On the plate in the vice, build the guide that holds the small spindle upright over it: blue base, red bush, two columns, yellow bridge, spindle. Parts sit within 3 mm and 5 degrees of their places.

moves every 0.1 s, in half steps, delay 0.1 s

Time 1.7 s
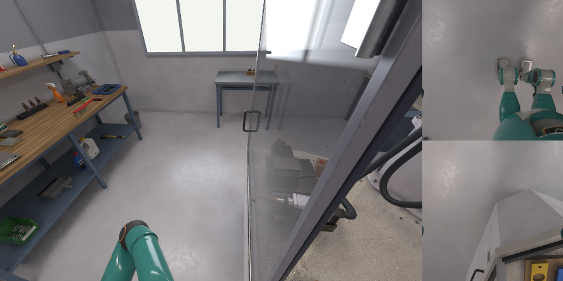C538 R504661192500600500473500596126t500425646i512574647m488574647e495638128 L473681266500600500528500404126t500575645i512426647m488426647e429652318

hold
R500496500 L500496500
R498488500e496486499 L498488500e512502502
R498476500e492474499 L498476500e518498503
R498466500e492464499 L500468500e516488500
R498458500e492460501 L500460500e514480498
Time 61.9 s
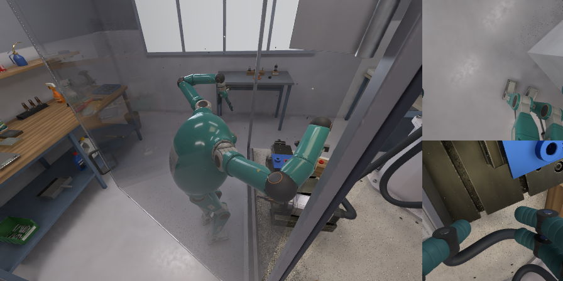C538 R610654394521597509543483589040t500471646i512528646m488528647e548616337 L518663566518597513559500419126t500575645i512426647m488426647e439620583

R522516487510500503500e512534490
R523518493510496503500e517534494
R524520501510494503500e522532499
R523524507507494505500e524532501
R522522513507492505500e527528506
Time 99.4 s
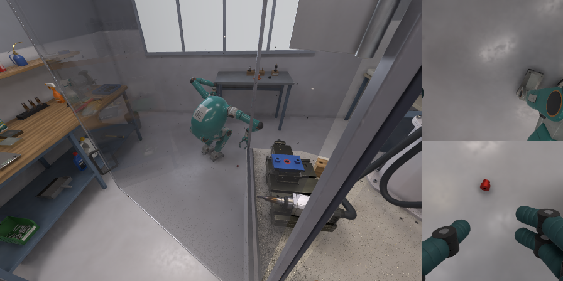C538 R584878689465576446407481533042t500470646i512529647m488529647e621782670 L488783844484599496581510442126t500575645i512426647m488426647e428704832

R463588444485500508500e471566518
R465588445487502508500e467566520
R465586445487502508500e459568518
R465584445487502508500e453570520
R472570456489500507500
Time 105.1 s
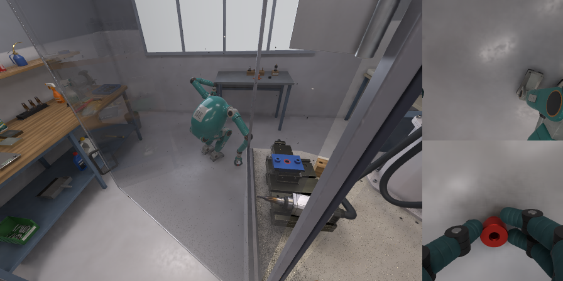C538 R567924655498600500405498531019t500482645i512515646m488521647e587796638 L488783844484599496581510442126t500575645i512426647m488426647e428704832

R498502498527500480500
R500506500529500480500
R500506498527500482500t500501500i500501500
R499502492521500483500
R499502490516502484500
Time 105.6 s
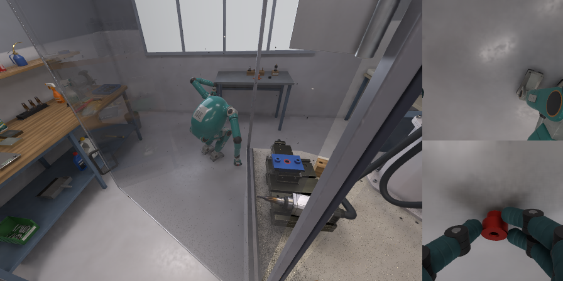C538 R567925656514596526405506531020t500481646i512516647m488521647e555796626 L488783844484599496581510442126t500575645i512426647m488426647e428704832

R496500487514502488500e372528534
R495500491e428518526
hold
hold
hold
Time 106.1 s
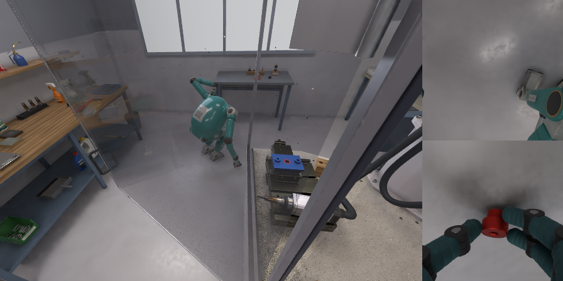C538 R567925654520592533406509532020t500481646i512517647m488521647e530801631 L488783844484599496581511442126t500575645i512426647m488426647e428704832

hold
hold
R500502500t500501500m500499500
Rt500501500
R500502500t500499500i500501500m500501500
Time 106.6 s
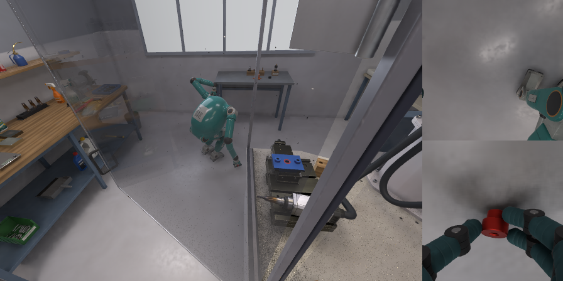C538 R567925654521592533406509533020t500481646i512517647m488521647e530801631 L488783844484599496581511442126t500575645i512426647m488426647e428704832

Rt500497500i500503500m500502500
Rt500496500i500504500m500504500
Rt500495500i500505500m500505500
Rt500490500i500510500m500508500
Rm500505499
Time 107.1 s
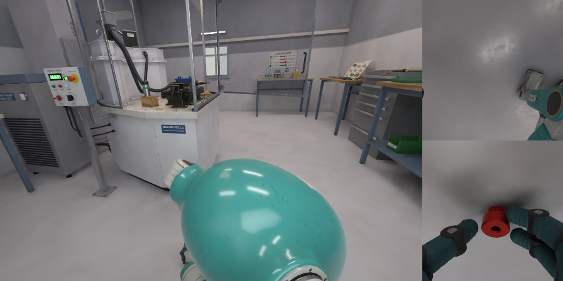C521 R454760422477592469591510460028t500478646i512521647m488524647e492636442 L518618227516599503424511564126t500575645i512426647m488426647e579538234

Rt500495499i500506500
hold
hold
hold
R498502496506500494500
R496502494511502491500
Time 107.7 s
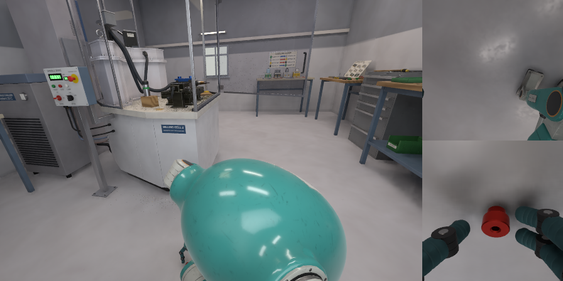C521 R454760422477593469591509460042t500470645i512529647m488529646e492636442 L518618227516599503424511564126t500575645i512426647m488426647e579538234

R495502484509504491500
R501500492511504489500
R502500500517504487500
R502500506521504483500
R500500504523506479500
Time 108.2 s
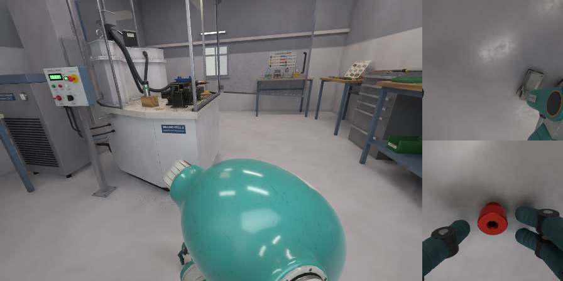C521 R454760420486597482591505458042t500470645i512529647m488529646e462631448 L518618227516599503424511564126t500575645i512426647m488426647e579538234

R500502500526506478500
R500502498523506479500
R502500498515502487500
hold
hold
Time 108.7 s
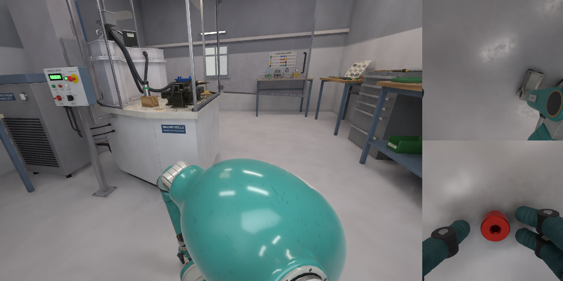C521 R454760421499600500589501454042t500470645i512529647m488529646e437632439 L518618227516599503424511564126t500575645i512426647m488426647e579538234

hold
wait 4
R498502498
R498504498t500504500i500496500m500496500
Rt500511500i500488500m500488500
R500500500t500511500i500488500
